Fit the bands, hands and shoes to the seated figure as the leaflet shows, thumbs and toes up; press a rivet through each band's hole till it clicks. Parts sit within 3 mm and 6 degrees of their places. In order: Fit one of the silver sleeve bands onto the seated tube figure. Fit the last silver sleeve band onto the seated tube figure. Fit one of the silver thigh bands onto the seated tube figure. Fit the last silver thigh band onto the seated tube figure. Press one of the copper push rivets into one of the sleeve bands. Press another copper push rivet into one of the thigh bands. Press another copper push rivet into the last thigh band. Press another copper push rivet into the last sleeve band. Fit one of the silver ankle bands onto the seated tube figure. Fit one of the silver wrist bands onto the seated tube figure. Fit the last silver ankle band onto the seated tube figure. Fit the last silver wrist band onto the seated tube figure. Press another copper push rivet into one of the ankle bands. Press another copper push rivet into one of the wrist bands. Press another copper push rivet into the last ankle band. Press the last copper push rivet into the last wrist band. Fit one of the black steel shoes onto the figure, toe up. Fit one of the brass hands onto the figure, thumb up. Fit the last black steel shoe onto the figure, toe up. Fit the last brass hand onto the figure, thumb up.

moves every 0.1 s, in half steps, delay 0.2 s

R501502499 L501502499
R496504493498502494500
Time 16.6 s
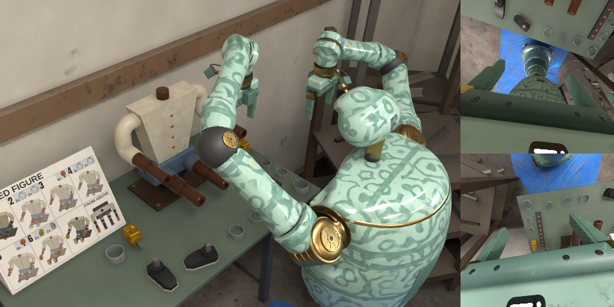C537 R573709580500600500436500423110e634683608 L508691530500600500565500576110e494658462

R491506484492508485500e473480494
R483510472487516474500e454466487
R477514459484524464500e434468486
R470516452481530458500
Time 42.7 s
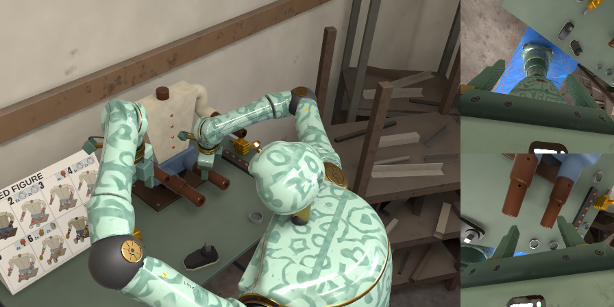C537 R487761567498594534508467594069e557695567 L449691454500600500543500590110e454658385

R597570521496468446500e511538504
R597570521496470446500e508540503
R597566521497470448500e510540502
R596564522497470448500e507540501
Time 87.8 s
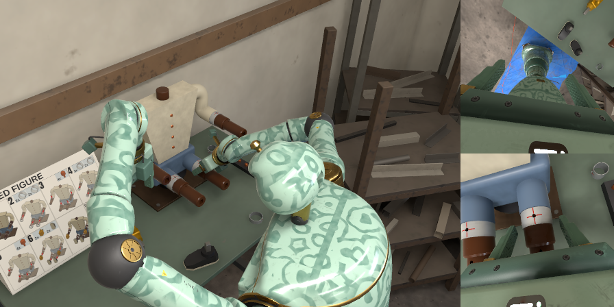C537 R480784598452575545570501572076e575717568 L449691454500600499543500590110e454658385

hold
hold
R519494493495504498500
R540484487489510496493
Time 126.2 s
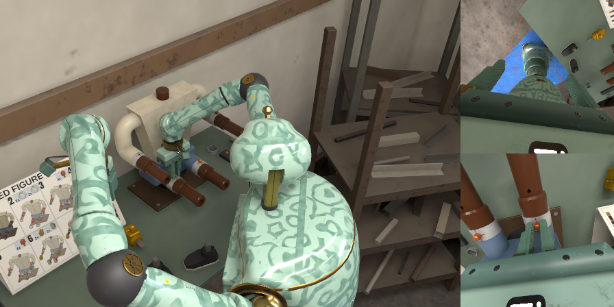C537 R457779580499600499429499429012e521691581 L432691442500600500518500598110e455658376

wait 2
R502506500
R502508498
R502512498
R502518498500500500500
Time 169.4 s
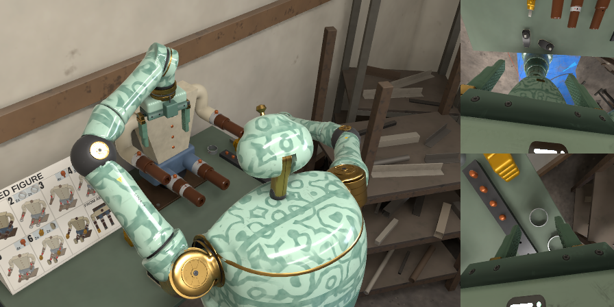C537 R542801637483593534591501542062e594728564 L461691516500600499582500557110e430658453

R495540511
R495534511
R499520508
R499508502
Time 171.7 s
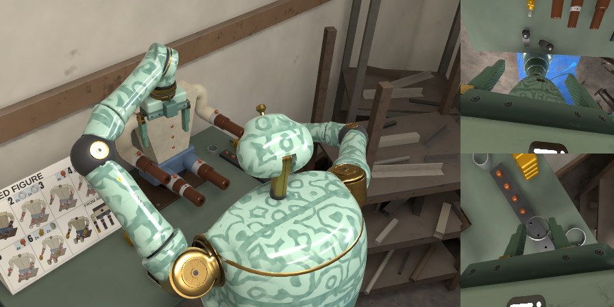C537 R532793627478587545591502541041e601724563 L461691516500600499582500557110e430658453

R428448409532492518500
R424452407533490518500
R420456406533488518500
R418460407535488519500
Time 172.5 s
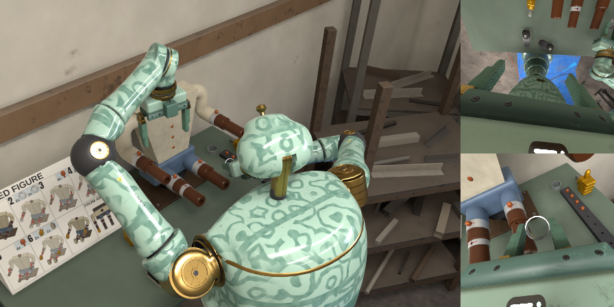C537 R502772588453550573585503553041e598732562 L461691516500600499582500557110e430658453

R422462397538488529500
R424460396540488530500e409560474
R424458398539488532500e404550470
R421458399541488532500e400542464
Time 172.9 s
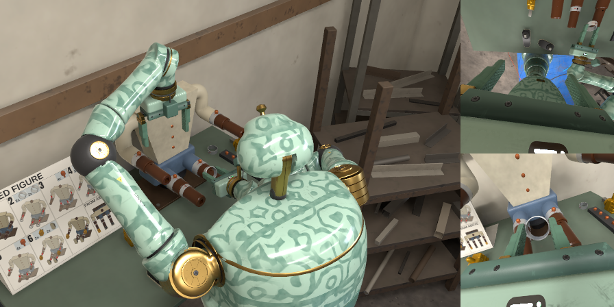C537 R485763567440519577579503561041e581745560 L461691516500600499582500557110e430658453

R420462407539488532500e401528462
R423466420537488531500e407512463
R435474444529492523500e426502471
R451482466520496515500
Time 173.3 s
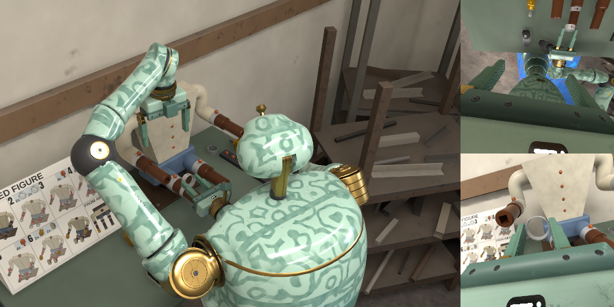C537 R469754546434482573574502568041e560754553 L461691516500600499582500557110e430658453

R475492483510496507500
R493500495504498502500
hold
hold
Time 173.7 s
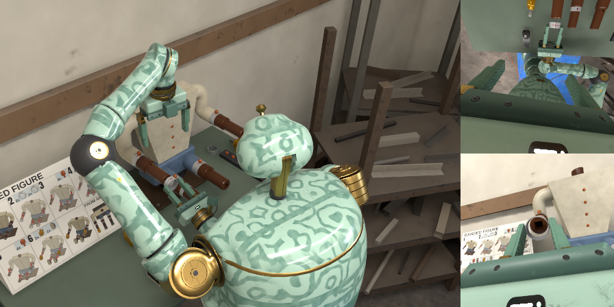C537 R458749538434463566571500571041e549755548 L460691516500600499582500557110e430658453

R500502500500500500490
R497502503
R495500507
R494500508
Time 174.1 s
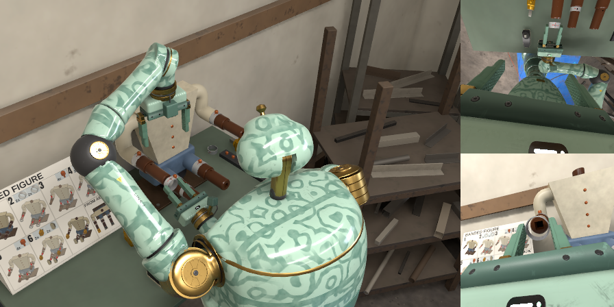C537 R458749538434463566570500571041e549755548 L460691516500600499582500557110e430658453

R494500508498500499500
R492502508
R492502508
R492502508
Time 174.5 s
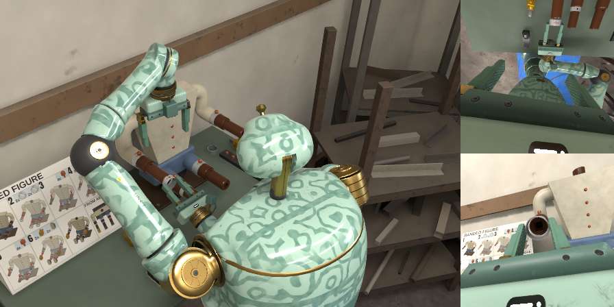C537 R457749539434463566571500571041e548754548 L460691516500600499582500557110e430658453

R492500508
hold
hold
hold
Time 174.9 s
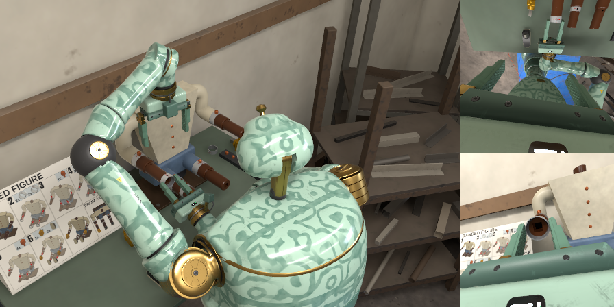C537 R455749541434463566571501571041e548753548 L461691516500600499582500557110e430658453

R497502503
R485502515
R470502529
R460502538
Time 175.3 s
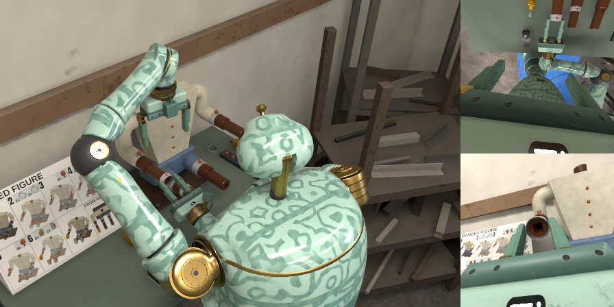C537 R454749542434464566571501571041e547753548 L461691516500600499582500557110e430658453

R460502539500498500500
R462502538
R466502534
R475502524
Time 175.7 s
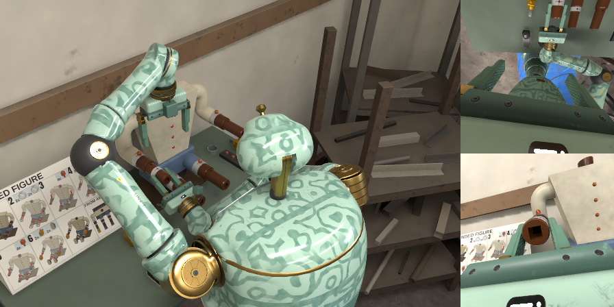C537 R446749550434463565570501571041e544750549 L460691516500600499582500557110e430658453

R483502515
hold
hold
hold
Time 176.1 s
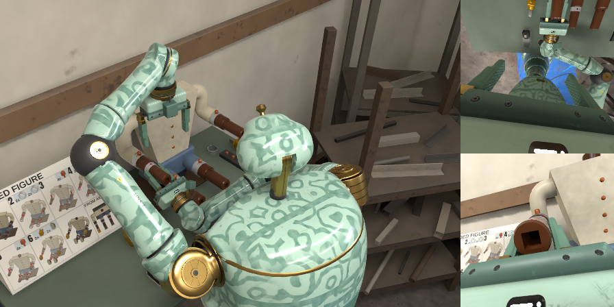C537 R441749555434463565570501571041e541748548 L461691516500600499582500557110e430658453

R499502502500500500519
hold
hold
hold
R504504495
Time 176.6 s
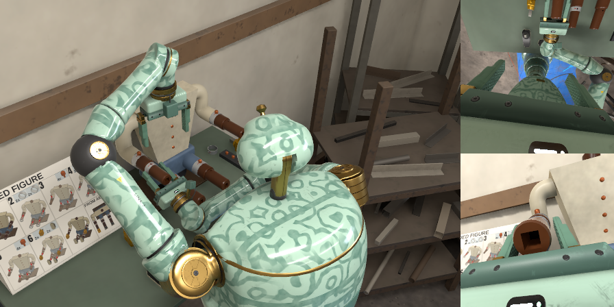C537 R441749555434463565570501571060e540748548 L461691516500600499582500557110e430658453

R516510483
R533520468
R551530450
R560534441e532536492
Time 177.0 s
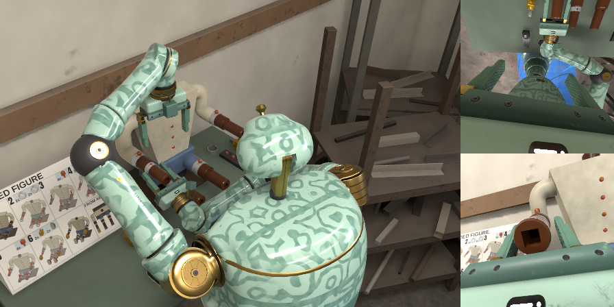C537 R442750554434463565570501571060e541748548 L460691516500600499582500557110e430658453

R558532444e528532490
R545526456
R524516475
hold
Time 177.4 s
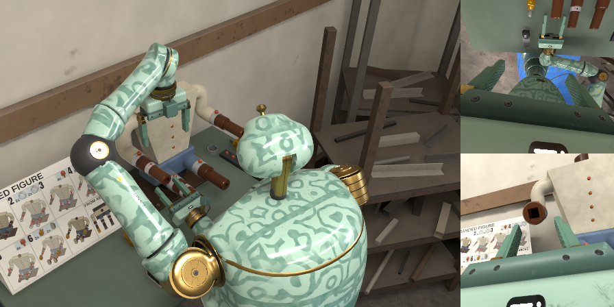C537 R454756543434464565570500571060e548756547 L461691516500600499582500557110e430658453

hold
R516506513490500502500
R536512528477502508500
R559520546462502512500
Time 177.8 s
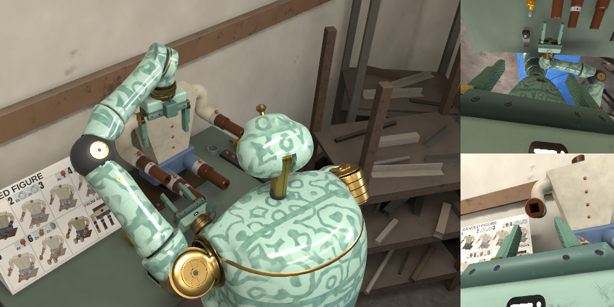C537 R457758540434463565570501571060e549758545 L460691516500600499582500557110e430658453

R573524559453504515500
R582526569447506519500e587506519
R584526573444508520500e590498518
R584524573443510522500e592494513
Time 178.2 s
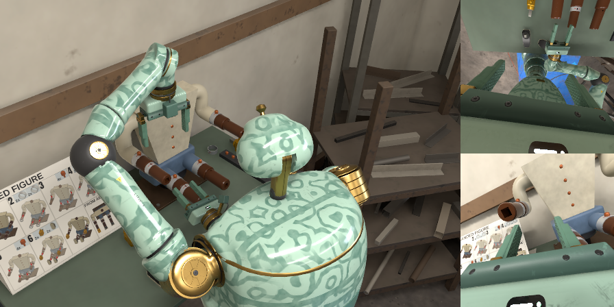C537 R468762549437476574570524567060e562761548 L461691516500600500582500557110e430658453

R585524571443512522503e593490507
R584524568445514522500e589486505
R584524568445518522500e585480503
R581524565445520522500e580474501
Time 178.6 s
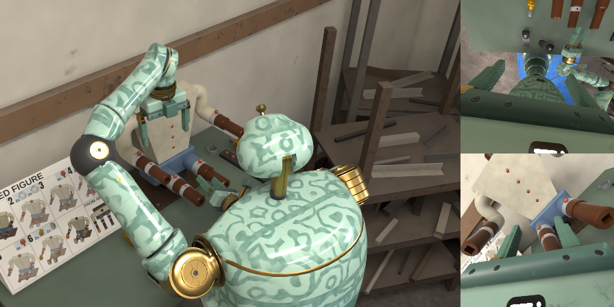C537 R486767565444501583567559545063e582759551 L460691516500600500582500557110e430658453

R580524562447522523500e574466501
R577524559449524524500
R575524558449526524500
R572526556449530522500
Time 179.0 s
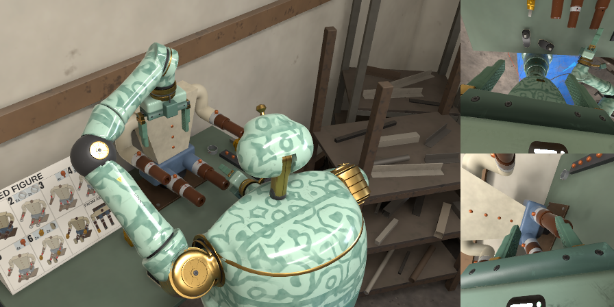C537 R504772579453526584558581507063e600754551 L461691516500600500582500557110e430658453

R570524556452532521503
R566524554454534522500
R565524551454536522500
R564524549456538523500
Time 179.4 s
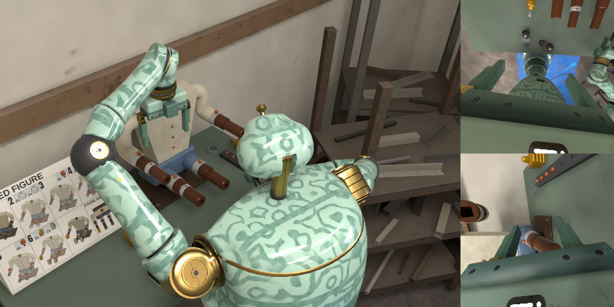C537 R519777591464550579540585465066e612746551 L461691516500600500582500557110e430658453

R563524546457538521500
R559524545458540521500
R557524544458540521500
R556524541460540522500
